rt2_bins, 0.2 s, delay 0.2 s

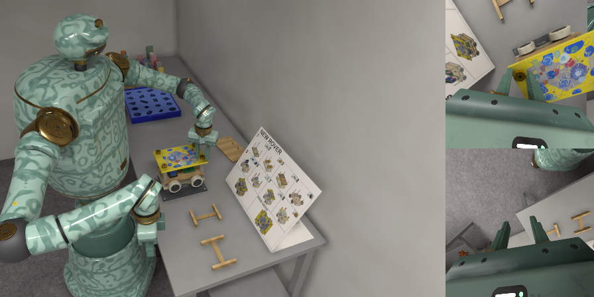R 373 -368 222, 1 0 -100, -26 97 0, 42. L 437 121 179, 0 0 -100, -99 11 0, 30. Base. Camera 602 -929 1008, -6 80 -59, 99 12 6

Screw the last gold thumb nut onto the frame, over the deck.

0 128 128 128 128 128 128 157 128 128 128 128 128 174 185 128 128 128
